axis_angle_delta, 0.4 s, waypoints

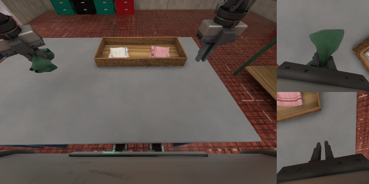R 433 -253 943, 1 0 -100, 1 -100 0, 13. L 422 386 926, 12 5 -99, 61 -79 3, 18. Base. Head 0 56. Camera 111 0 1173, 56 0 -83, 0 -100 0

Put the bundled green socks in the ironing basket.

right position: 0.0 0.0 0.0
left position: 7.7 -14.2 0.1; rotation: 0.15 -0.25 -0.96 14.8; gripper: 1.6
base: 0.0 0.0 0.0
head: 0.0 -0.1
